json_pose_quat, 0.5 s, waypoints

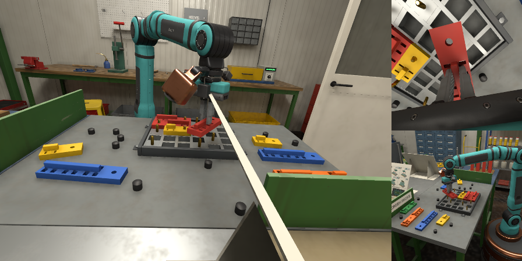R 646 98 107, 0 -1 -100, 82 58 0, 11. Camera 1130 -166 303, -83 40 -39, 40 91 7
{"arm": {"position": [0.646, 0.098, 0.107], "rotation": [0.003, 0.460, 0.888, -0.002], "gripper": 0.011}}

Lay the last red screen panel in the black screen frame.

{"arm": {"position": [0.530, 0.128, 0.096], "rotation": [0.001, 0.190, 0.982, 0.000], "gripper": 0.000}}
